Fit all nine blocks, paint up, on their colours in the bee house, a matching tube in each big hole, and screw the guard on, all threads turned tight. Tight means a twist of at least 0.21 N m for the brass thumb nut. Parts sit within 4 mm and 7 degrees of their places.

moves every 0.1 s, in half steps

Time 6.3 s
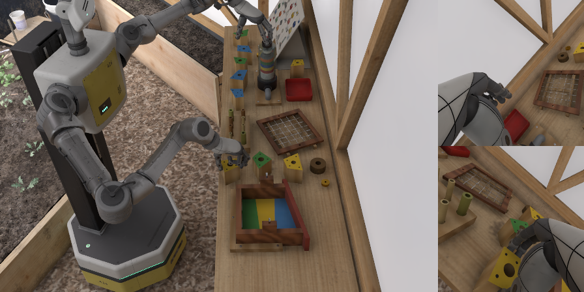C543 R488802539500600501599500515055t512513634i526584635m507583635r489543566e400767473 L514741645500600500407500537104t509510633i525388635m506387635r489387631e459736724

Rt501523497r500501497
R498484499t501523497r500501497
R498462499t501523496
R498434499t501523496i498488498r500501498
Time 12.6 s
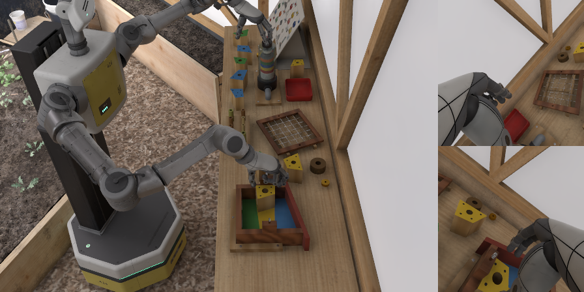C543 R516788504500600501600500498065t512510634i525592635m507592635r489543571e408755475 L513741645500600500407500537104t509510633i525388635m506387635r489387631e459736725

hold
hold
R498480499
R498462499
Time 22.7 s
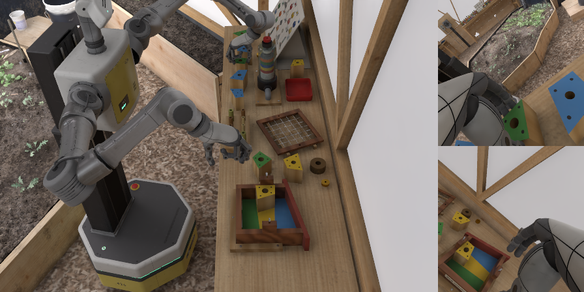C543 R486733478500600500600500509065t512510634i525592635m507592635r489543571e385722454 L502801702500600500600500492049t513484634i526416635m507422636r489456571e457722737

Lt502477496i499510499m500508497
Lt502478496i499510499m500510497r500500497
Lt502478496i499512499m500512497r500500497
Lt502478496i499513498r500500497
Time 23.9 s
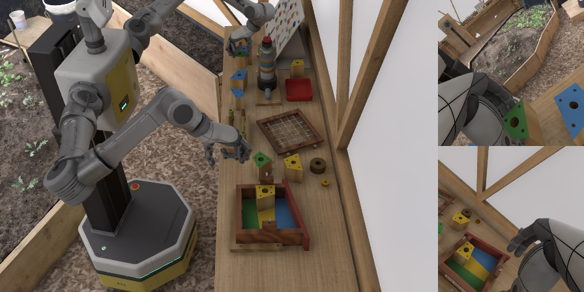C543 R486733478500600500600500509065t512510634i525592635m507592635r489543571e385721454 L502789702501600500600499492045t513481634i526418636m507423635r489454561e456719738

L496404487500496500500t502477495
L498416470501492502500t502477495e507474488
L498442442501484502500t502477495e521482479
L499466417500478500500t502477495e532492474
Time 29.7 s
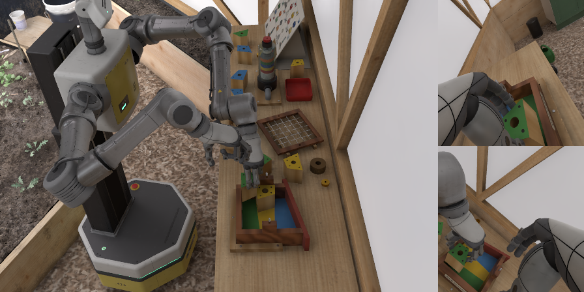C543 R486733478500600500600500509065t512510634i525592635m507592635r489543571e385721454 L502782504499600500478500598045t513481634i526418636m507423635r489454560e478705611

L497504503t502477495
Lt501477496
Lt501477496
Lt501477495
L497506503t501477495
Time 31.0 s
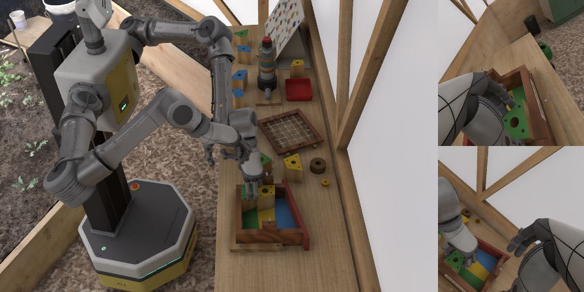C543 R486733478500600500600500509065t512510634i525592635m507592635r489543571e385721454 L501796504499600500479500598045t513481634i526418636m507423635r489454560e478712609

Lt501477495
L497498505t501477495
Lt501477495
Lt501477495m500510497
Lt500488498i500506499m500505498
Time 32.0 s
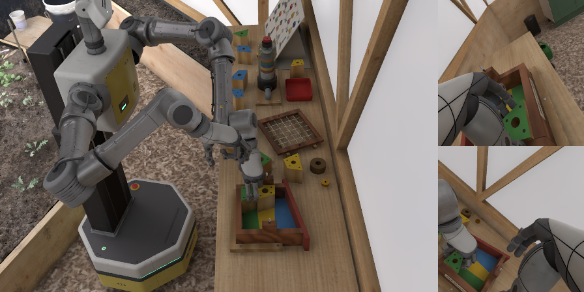C543 R486733478500600500600500509065t512510634i525592635m507592635r489543571e385721454 L502798504499600500479500598049t513484634i526416636m507421635r489454560e478712609

Lt499505500i500495500m500495500r500500501
Lt499503500m500493500r500502505
Lt500501500i500498500r500503507
Lt500499500i500501500r500503507
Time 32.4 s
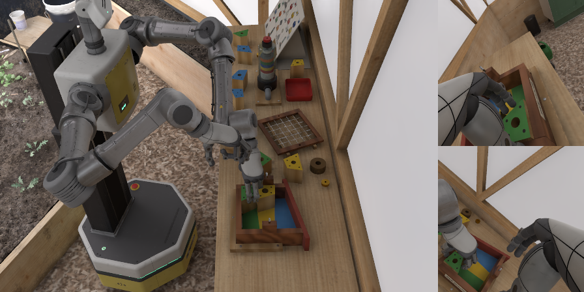C543 R486733478500600500600500509065t512510634i525592635m507592635r489543571e385721454 L501798504499600500479500598057t512487634i526412636m507414635r489456566e478712609

L497486503t500498500m500499500r500501506
L497462503r500500504
L499446502
L497444503r500500501
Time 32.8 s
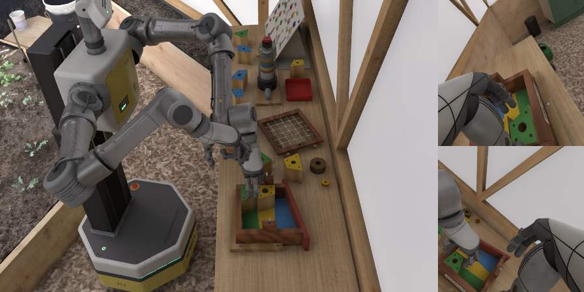C543 R486733478500600500600500509065t512510634i525592635m507592635r489543571e385721454 L501792504499600500479500598056t513485634i526413636m507414635r489457571e478709610

L497458503
hold
hold
hold
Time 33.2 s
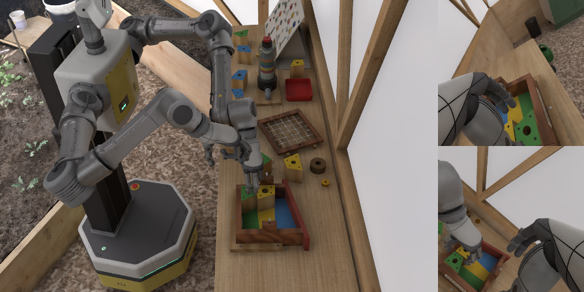C543 R486733478500600500600500509065t512510634i525592635m507592635r489543571e385721454 L501787504499600500479500598055t513485634i526413636m507414635r489457571e479707611

hold
L497476505
L497454505e496484501
L499446502e492480502
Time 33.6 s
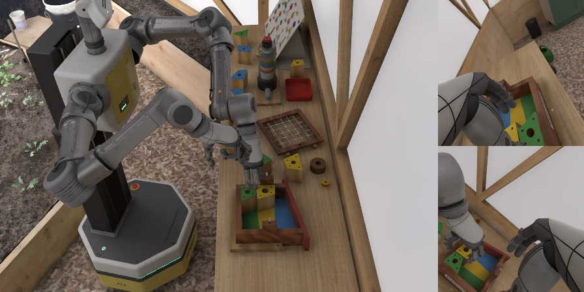C543 R486733478500600500600500509065t512510634i525592635m507592635r489543571e385721454 L501781504499600500479500598055t513485634i526413636m507414635r489457571e478705612

L499454502
L499472502
hold
hold
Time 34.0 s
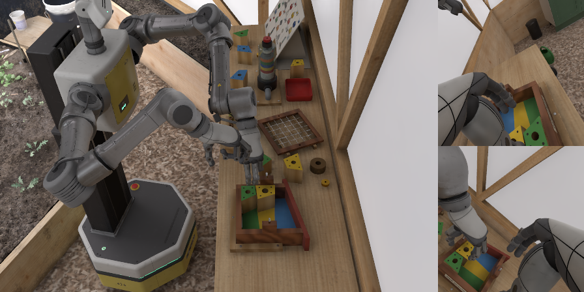C543 R486733478500600500600500509065t512510634i525592635m507592635r489543571e385721454 L502776504499600500479500598055t513485634i526413636m507414635r489457571e478702612

hold
hold
B503494500
B508484500
B515471500
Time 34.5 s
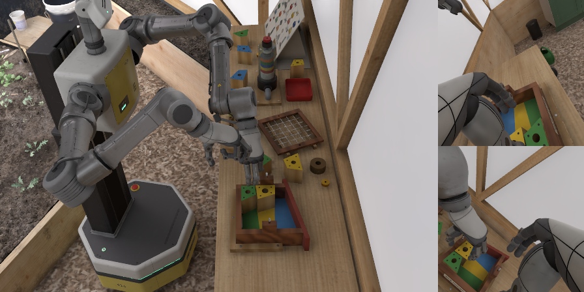C543 R487732476500600500600500509065t512510634i525592635m507592635r489543571e385721451 L502776502499600499479501598055t513485634i526413636m507414635r489457571e478702609

B520461500
B525452500
B528446500
B529443499
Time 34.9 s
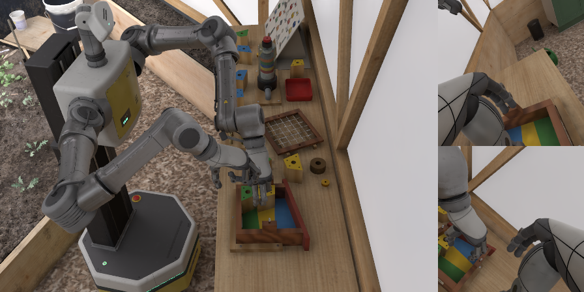C543 R492734454500600500600500509065t512510634i525592635m507592635r489543571e390722430 L507777480499600500479500598055t513485634i526413636m507414635r489457571e483703588

B529443499
B528445500
B526450500
B522457500
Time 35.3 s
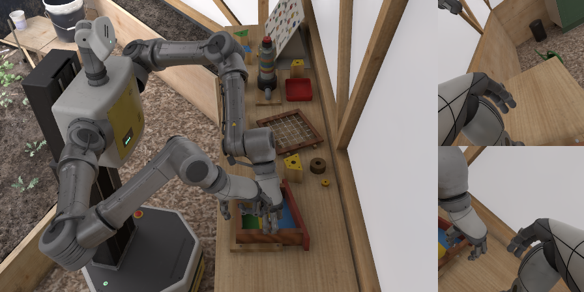C543 R497734428500600501600500509065t512510634i525592635m507592635r489543571e395721405 L512777455499600500479500598055t513485634i526413636m507414635r489457571e488702564

B517467499
B511478500
B505490500
hold
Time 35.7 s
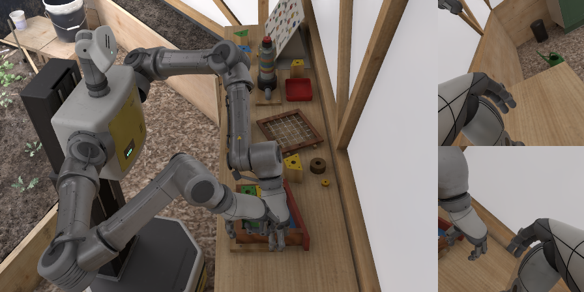C543 R499734417500600501600500509065t512510634i525592635m507592635r489543571e397721394 L514777443499600500479500598055t513485634i526413636m507414635r489457571e491702553

hold
hold
hold
hold
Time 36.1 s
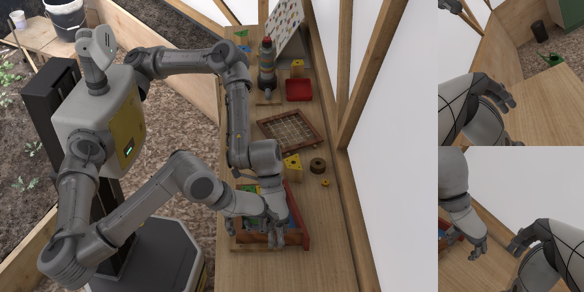C543 R499733418500600500600500509065t512510634i525592635m507592635r489543571e397721394 L514776444499600500479500598055t513485634i526413636m507414635r489457571e490702552

hold
hold
L498496507
hold
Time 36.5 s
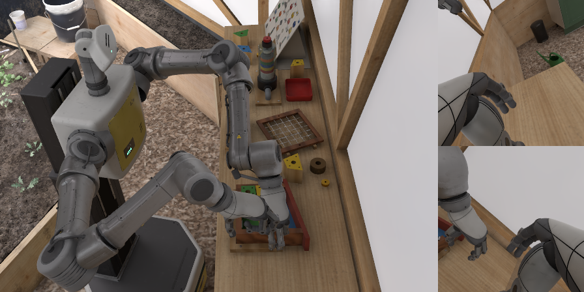C543 R499733418500600500600500509065t512510634i525592635m507592635r489543571e397721394 L514776444499600500479500598055t513485634i526413636m507414635r489457571e490702553

hold
L503498524t500503500i500497500m500497500
L507498554501502498500t499504500i500496500m500496500
L517496587503502495500e520468563
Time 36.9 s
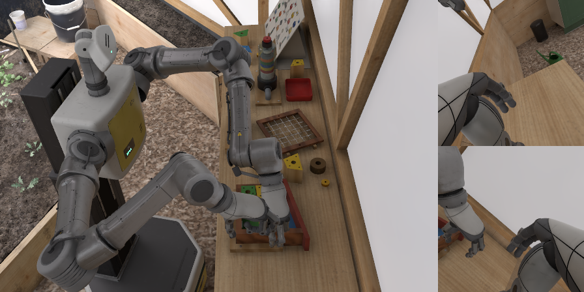C543 R499734417500600501600500509065t512510634i525592635m507592635r489543571e397721394 L515777449499600500480500598060t512487634i526411636m507411635r489457571e492700557

L521496610502502493500e519456580
L523494624502502493500e518456593
L523496631504504493500e515462598
L525498632504504493500e512470601
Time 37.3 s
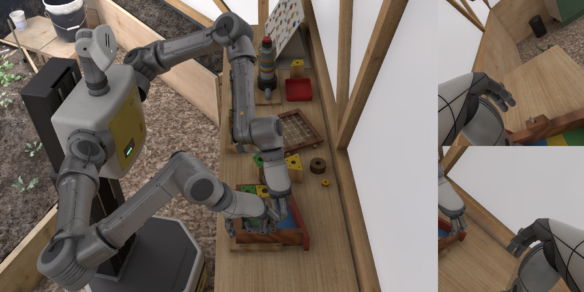C543 R499733418500600501600500509065t512510634i525592635m507592635r489543571e397721394 L520776473505600502481499598063t512489634i526409636m507410635r489457571e495689576

L525498632505504495500e510478601
L526498634505502495500e507482604
L526498634504502493500e501486604
L526498634506504492500e497492605
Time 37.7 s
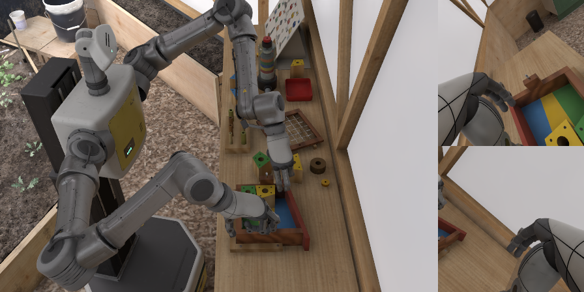C543 R499733418500600501600500509065t512510634i525592635m507592635r489543571e397721394 L526776500510599503483498599063t512489634i526409636m507410635r489457571e495684599

L525498632506504492500e492498602
L525498632507502494500e485498602
L526500634505502495500e481502601
L528498633504504493500e477506600
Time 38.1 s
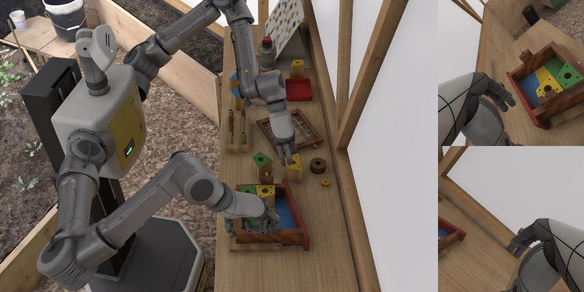C543 R499733418500600501600500509065t512510634i525592635m507592635r489543571e397721394 L532775527515599506485496599063t512489634i526409636m507410635r489457571e492683621

L528498633506504492500e472510598
L526500634507502494500e469516596
L526498634507502494500e464520593
L526498634506502492500e461524590
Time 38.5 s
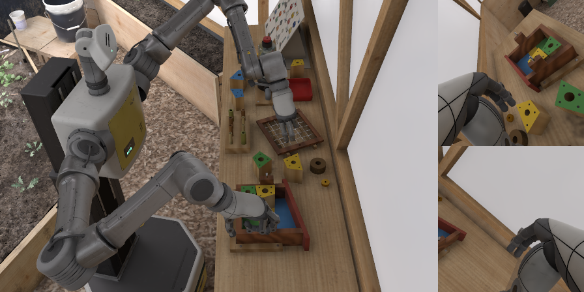C543 R499733418500600501600500509065t512510634i525592635m507592635r489543571e397721394 L537775551520598508487494599063t512489634i526409636m507410635r489457571e484685643

L528498633506504492500e458528587
L528498633506504492500e459532581
L528498633507502494500e456532573
L528498633507502494500e456530565
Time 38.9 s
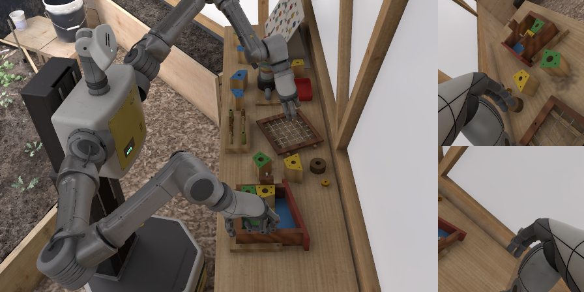C543 R499733418500600500600500509065t512510634i525592635m507592635r489543571e397721394 L543775581526596511489492599063t512489634i526409636m507410635r489457571e474691661

L528496633507502494500e456530558
L528496633506502492500e459528551
L528498633506502492500e461526545
L528498633506502492500e466522535
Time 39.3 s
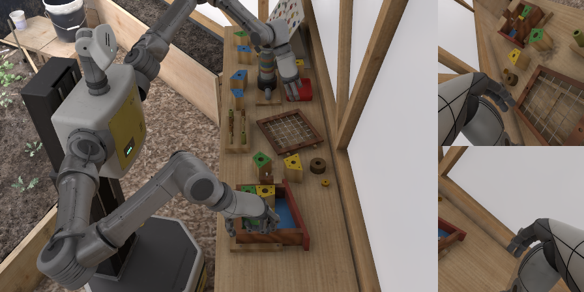C543 R499733418500600500600500509065t512510634i525592635m507592635r489543571e397721394 L549775609531594513491489599063t512489634i526409636m507410635r489457571e464698673

L527496632505504495500
L527496632505504495500
L527498632507502494500
L527498632506502492500
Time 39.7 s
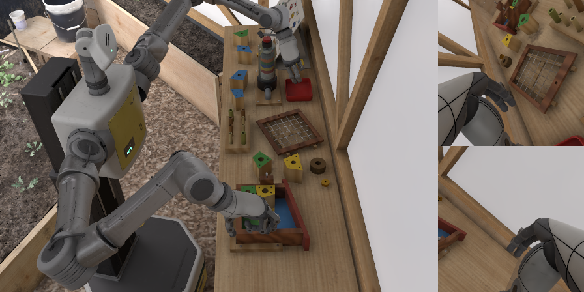C543 R499733418500600500600500509065t512510634i525592635m507592635r489543571e397722394 L555775636536592515493487599063t512489634i526409636m507410635r489457571e458702679

L527496630506502492500e499508504
L525496630506502492500e506504498
L526498626507502494500
L524506620507502494500
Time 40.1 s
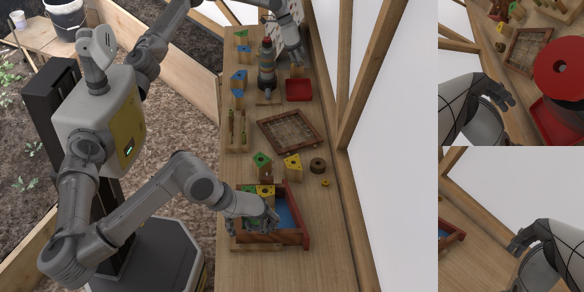C543 R499733418500600500600500509065t512510634i525592635m507592635r489543571e397722394 L561774664541590517494484599063t512489634i526409636m507410635r489457571e457704680

L522516606507502494500
L514540579
L509560552503500497500
L503562526
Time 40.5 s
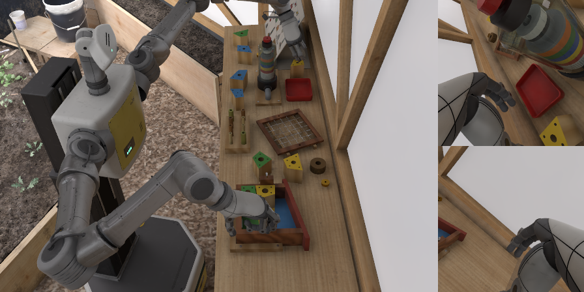C543 R499733418500600500600500509065t512510634i525592635m507592635r489543571e397722394 L565782681544588519495482598063t512489634i526409636m507410635r489457571e463709678

L500548508e520514490
L498524499
L497504497
hold
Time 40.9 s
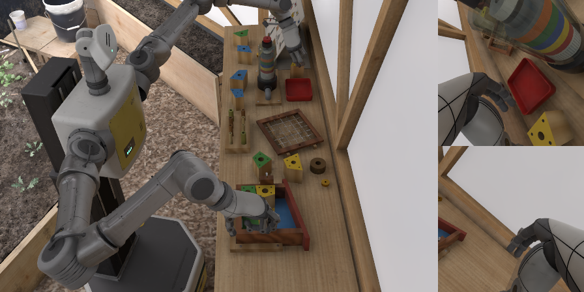C543 R499733418500600500600500509065t512510634i525592635m507592635r489543571e397722394 L565789682544588519494481598063t512489634i526409636m507410635r489457571e465711677

hold
L498498499
hold
L499498496
L498498494
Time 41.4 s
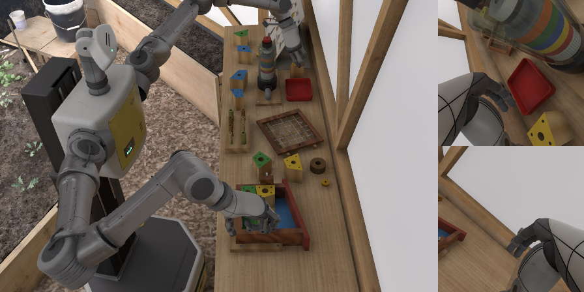C543 R499733418500600500600500509065t512510634i525592635m507592635r489543571e397722394 L565789682544588519494481598063t512489634i526409636m507410635r489457571e465711677

hold
L497496497
hold
hold
L498508507500502500500
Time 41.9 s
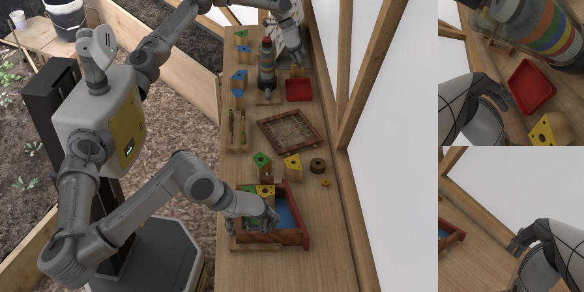C543 R499733418500600500600500509065t512510634i525592635m507592635r489543571e397722394 L565789682544588519494481598063t512489634i526409636m507410635r489457571e465711678

L498518515e512522499
L497524520500504500500e513530501
L498524521500504500500e512530499
L498522521e512530499
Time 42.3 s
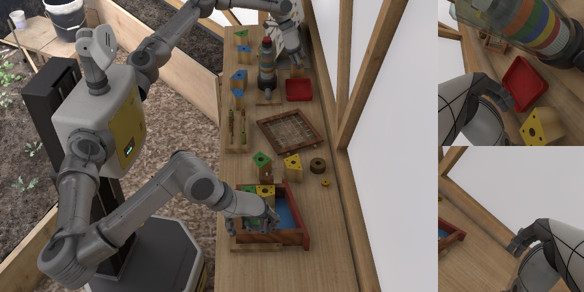C543 R499733418500600500600500509065t512510634i525592635m507592635r489543571e397722394 L565794685545588518497481598063t512489634i526409636m507410635r489457571e467715678

L497522520500502500500e512528497
L499522517e509526495
L499524513e511524495
L498526507e507522496
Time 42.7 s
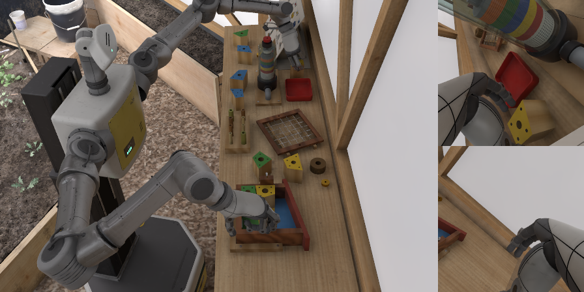C543 R499733418500600500600500509065t512510634i525592635m507592635r489543571e397721394 L565799689545588518498481598063t512489634i526409636m507410635r489457571e469721678

L498524501e503520497
L498514499e504516499
Le505506496
hold
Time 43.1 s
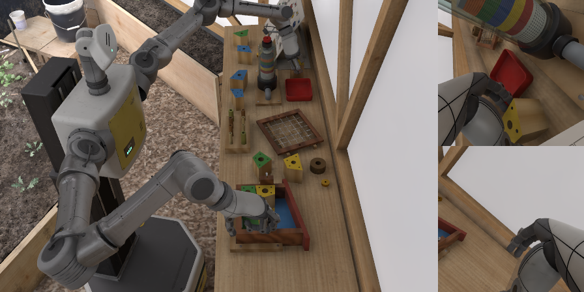C543 R499733418500600500600500509065t512510634i525592635m507592635r489543571e397721394 L565803690545588518498481598063t512489634i526409636m507410635r489457571e469723678

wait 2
L498498499
Lt501496500i500503500m500504500
Lt501494500i500504500m500505500
Li500505500m500505500
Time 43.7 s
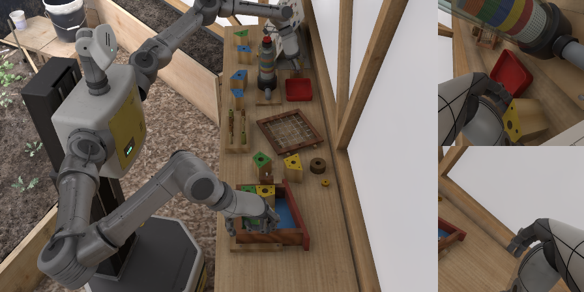C543 R499733418500600500600500509065t512510634i525592635m507592635r489543571e397722394 L565803689545588518498481598057t513486634i526412636m507413636r489457571e469723678

Lt501496500i500505500m500505500
Lt501496500i500505500m500505500
Li500505500m500505500
Lt501496500i500506500m500505500
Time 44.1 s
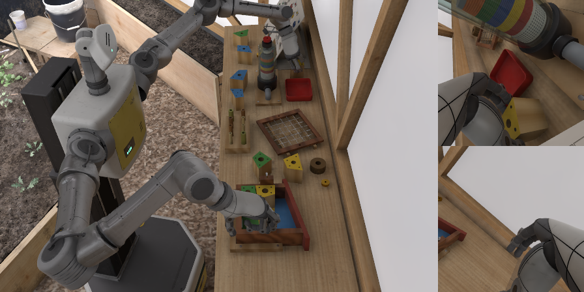C543 R499733418500600500600500509065t512510634i525592635m507592635r489543571e397722394 L565803689545588518498481598047t513482634i526418636m507419636r489457571e469723678

Lt501496500i500506500m500505500
Lt500501500i500501500m500505500
Lm500506500
Lt501492499i499505499m500503499
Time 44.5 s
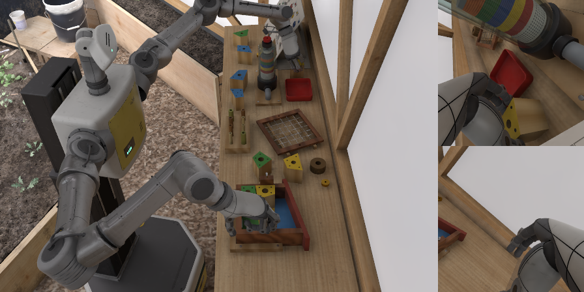C543 R499733418500600500600500509065t512510634i525592635m507592635r489543571e397722394 L565803689545588518498481598044t513483634i526421636m507424636r489457571e469723678

Lt502481497i499510498m500505497r500500497
Lt502475495i499512497m500508496
Lt502477496r500500497
Lt502477495i499512497m499510497r500500497
